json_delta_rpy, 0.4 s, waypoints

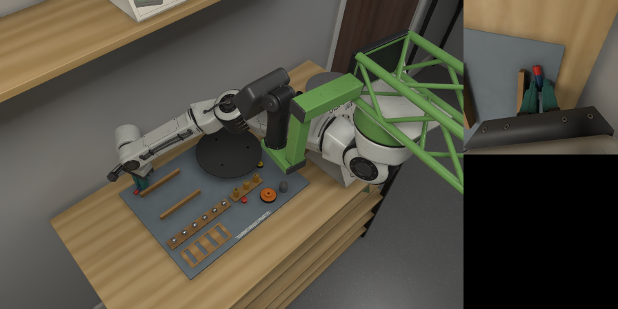R 840 426 24, 0 0 -100, 87 49 0, 13. Base. Camera 13 558 1120, 55 -32 -77, -52 -85 -1

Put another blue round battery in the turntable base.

{"arm": {"position": {"x": -1.4, "y": -10.6, "z": 34.2}, "rotation": {"roll": 0.0, "pitch": -0.1, "yaw": 6.6}, "grip": 0.00}}
